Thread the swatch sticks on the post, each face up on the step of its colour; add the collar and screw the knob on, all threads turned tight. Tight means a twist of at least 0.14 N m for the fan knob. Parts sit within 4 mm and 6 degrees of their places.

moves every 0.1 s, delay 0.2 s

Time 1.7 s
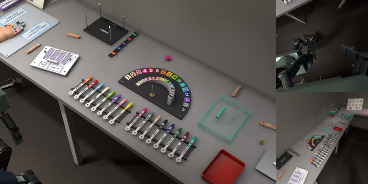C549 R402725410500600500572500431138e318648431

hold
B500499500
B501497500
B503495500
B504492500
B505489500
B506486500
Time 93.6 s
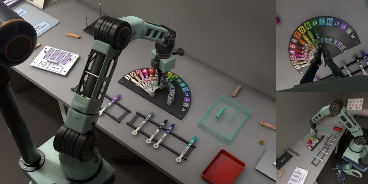C549 R532791518499600501558501419009e487673461

hold
hold
hold
hold
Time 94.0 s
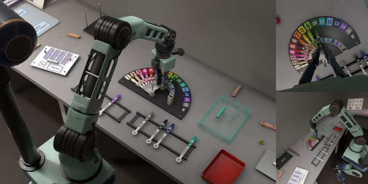C549 R532791518499600501558501419023e487673461

R500496500
R500490500
R501479497500499500500
R502468492
R506469478500498500500
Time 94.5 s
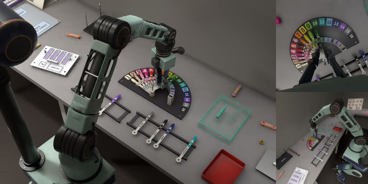C549 R532788518499600501558501419023e486672460

R511482460500496500500
R514494448500494501500
R514499446500494501500
R514500447499494500500
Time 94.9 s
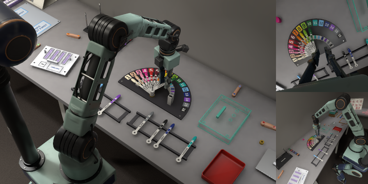C549 R535778505500600501562501422023e485664451

R515500446499494500500
R515500446499494500500
R514500446499494500500
R514500446499494500500
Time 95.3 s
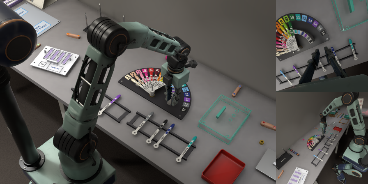C549 R542778482499600501569501428023e486658438

R514501446500494500500
R514504447500494500500
R514509447499494500500
R513516452499495500500
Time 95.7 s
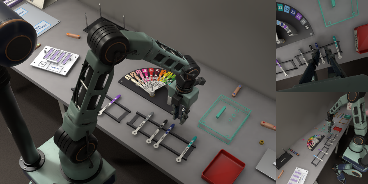C549 R548778458499600502576502435023e486654428

R510525462499496500500
R507527474499497499500
R503522488
R500512497
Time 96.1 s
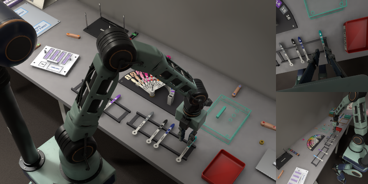C549 R553787439499600501580501440023e492655423

R500505500
hold
hold
hold
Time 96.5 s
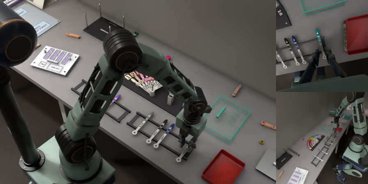C549 R554792437500600501581501441023e496657424

R500503500
R500507500
R500514500
R499518500
R500515500
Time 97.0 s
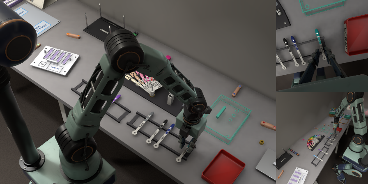C549 R554795437500600501581500441023e498659425

R500509500
R500504500500500500500
hold
hold
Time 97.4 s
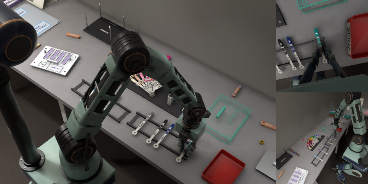C549 R554799437500600501581501441023e501660426

R500500500500500500477
hold
hold
hold
hold
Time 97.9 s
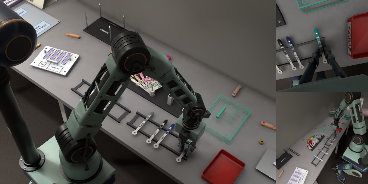C549 R554800437500600501581501441018e501661426

hold
R500499500
R500493500
R500485501
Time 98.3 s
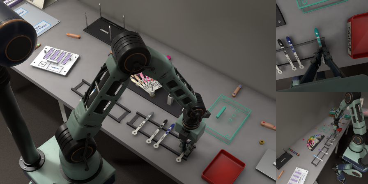C549 R554800437500600501581501441009e501661426

R499473504500501500500
R498463510500502501500
R495460521500504501500
R492465533500506500500
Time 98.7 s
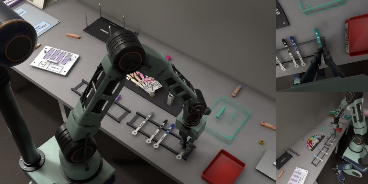C549 R553791439500600501580501440009e494656424

R489475543500508500500
R488486550500509501500
R487496552500509501500
R486500553500510500500
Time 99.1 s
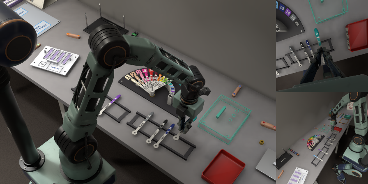C549 R550778451500600501575500434009e486654425

R486500552501510500500
R487500553501510500500
R487501553501509500500e497510527
R487501552501509500500
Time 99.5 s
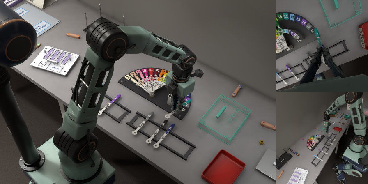C549 R544776474499600500564500423009e486656434

R486501553501510500500
R487501551500510500500
R488504548500509500500
R489506542501507500500
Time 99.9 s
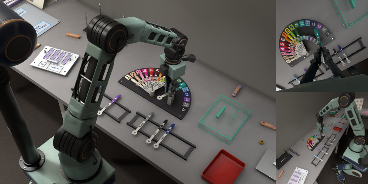C549 R538777497499600500552501415009e484661446

R493509529501505500500
R496509514501503500500
R499506505
hold
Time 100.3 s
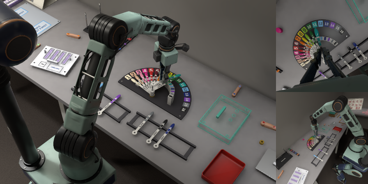C549 R533779515499600500542500409009e484668456

hold
R500502500
R500504500500499499500
R500507500
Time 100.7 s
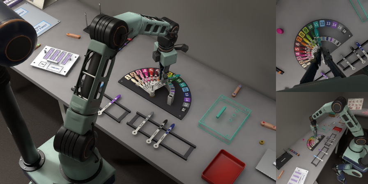C549 R533781516499600501541501409009e485668457

R500509500
R500510499
R500511499
R500512500
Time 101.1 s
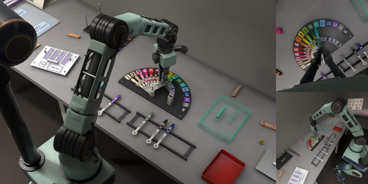C549 R533783516500600501542501409009e485669458

R501513500
R500511500
R500507500
R500503500
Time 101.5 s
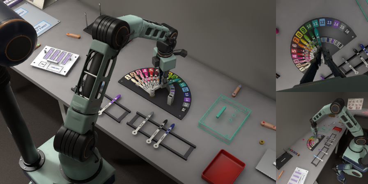C549 R533789516499600501542501409009e486671460

hold
hold
R500500500500500500514
hold
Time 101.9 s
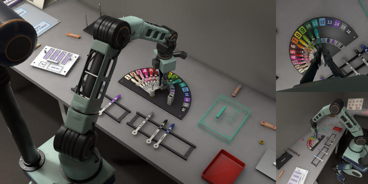C549 R533791516499600501542501409009e486672461

hold
hold
R500499500
R500493500
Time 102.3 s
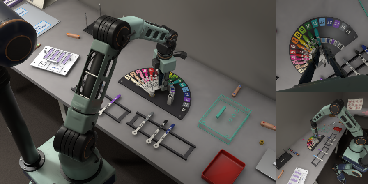C549 R533791516499600501542501409023e486672461

R499486500
R493475500500499500500
R484468500500498500500
R467476498500495500500
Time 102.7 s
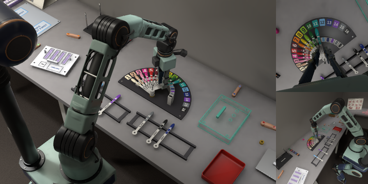C549 R532784516499600501543501409023e484669458

R453490497500493500500
R446498496499492500500
R445500496499491501500
R444500497500491501500
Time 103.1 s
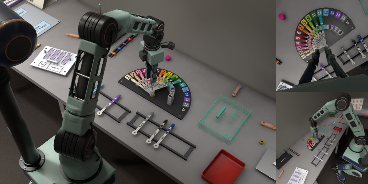C549 R517778515500600501549501413023e477663453

R445500497500491501500
R445500497500491500500
R445500496499491500500
R446501496499492501500
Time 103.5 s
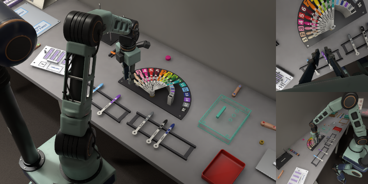C549 R493778514500600501561501421023e468658447

R447503497500492501500
R446507497500491501500
R448511497500492501500
R457520497500493501500
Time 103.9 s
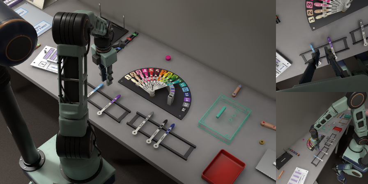C549 R465779512500600501572501431023e458655444

R468526498500495500500
R482524499
R494517500500499501500
R500509499
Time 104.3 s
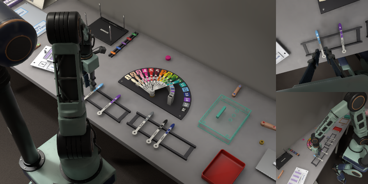C549 R451788511500600500577500436023e454657447

hold
hold
hold
R500503500
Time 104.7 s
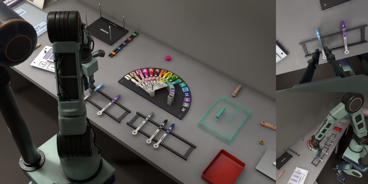C549 R451791511499600501578501437023e454658450

R500507500
R500513500
R500517500
R500515500
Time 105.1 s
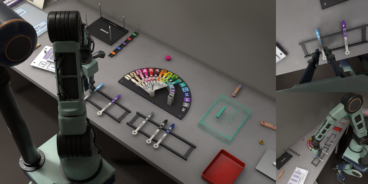C549 R451793511499600501577501437023e454659451

R501510500
hold
R500501500
hold
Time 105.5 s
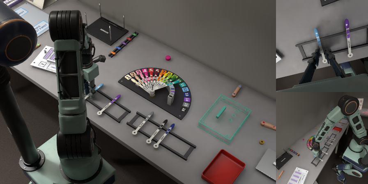C549 R451799511499600500577501437023e454662455

R500500501500500499477
hold
hold
hold
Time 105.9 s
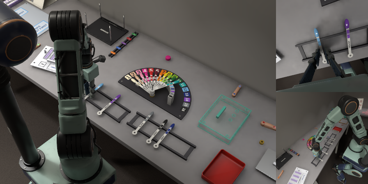C549 R451799511500600500577501437010e453662455

hold
hold
R500496500
R500490500
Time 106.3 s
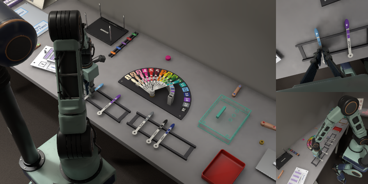C549 R451799511500600500577501437009e453662455

R502479500500501500500
R506467500500502500500
R516460501500504501500
R529461501499506501500
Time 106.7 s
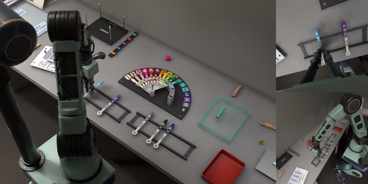C549 R451793511500600501577501436009e454660452

R541470502499509500500
R548483502500511500500
R554493502500512500500
R556498502500512500500
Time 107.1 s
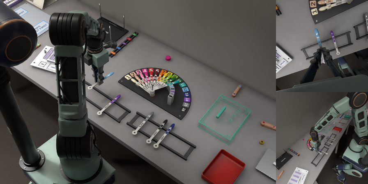C549 R465778511499600501569501428009e458654443

R554500502500512499500
R555500502500512499500
R556500502500513499500
R555501502500513499500
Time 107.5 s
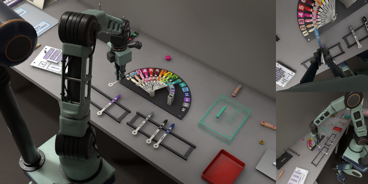C549 R490776512499600501555501416009e465656444

R554501502500512499500
R554501502500512499500
R552502502500512500500
R548505502501510500500e518515514
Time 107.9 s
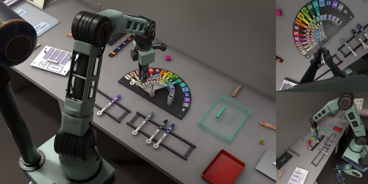C549 R514777513499600500538501407009e473660450

R537507501501508499500e514514512
R522509501500505499500
R510508500500502499500
hold
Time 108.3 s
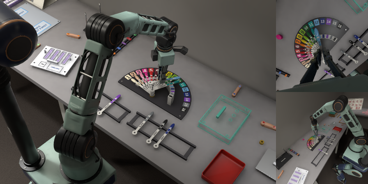C549 R533780514498600501524501403009e483668457

hold
hold
hold
R500503500
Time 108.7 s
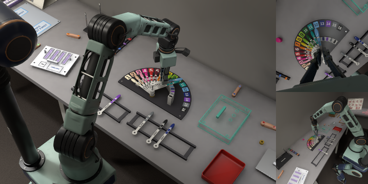C549 R534781514499600501523501403009e483668457

R500506501
R500509501
R500511500
R500513499
R500514499
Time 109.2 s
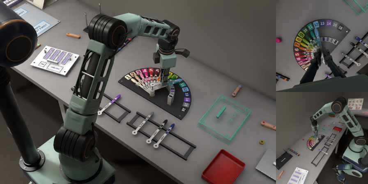C549 R534784514499600501523501403009e484669458

R500513500
R500509500
R500504500
hold
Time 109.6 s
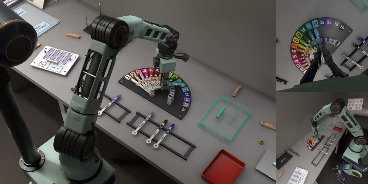C549 R534789514499600501524501403009e485671460

hold
R500500500500500500514
hold
hold
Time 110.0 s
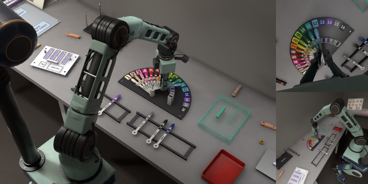C549 R534790514499600501523501403009e485671460

hold
R500499500
R500493500
R500485499500499500500
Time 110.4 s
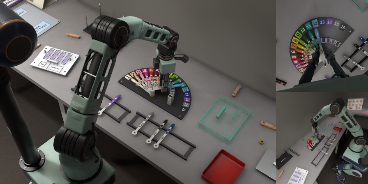C549 R534790514499600501524501403023e485671460

R500475491500497500500
R499469480500494500500
R499478464500488500500
R498492451499484500500
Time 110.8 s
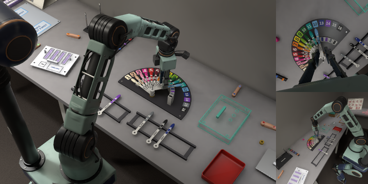C549 R534780510499600501528501404023e483666454

R498499445499482500500
R497500444500481500500
R498501444500481501500
R498502444499482501500
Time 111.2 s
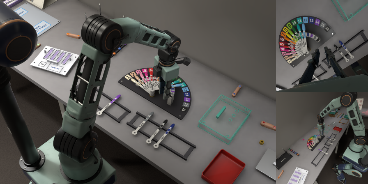C549 R533778487500600501553501415023e481656439

R498506444499482500500
R497511447499482500500
R498520455499485500500
R499527467499489500500
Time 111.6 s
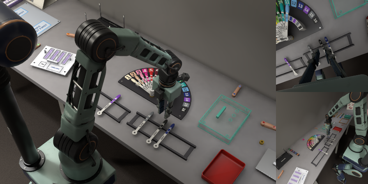C549 R532780465500600502572501430023e479652429

R499526480499494500500
R500518492499498500500
R500509499
hold
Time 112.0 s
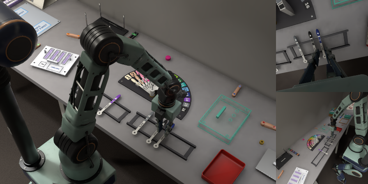C549 R532791453499600501581501441023e483653427

hold
hold
R501503500
R500507500
R500513500
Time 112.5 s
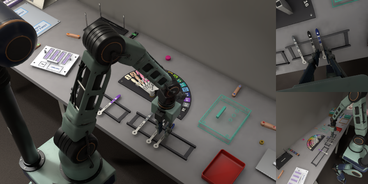C549 R532792453499600501581501441023e484653427

R500517500
R500515500
R500510500
hold
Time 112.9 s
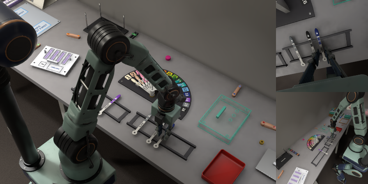C549 R532797453499600501580501441023e487655430

R500501500
hold
R500500500500499500477
hold
hold
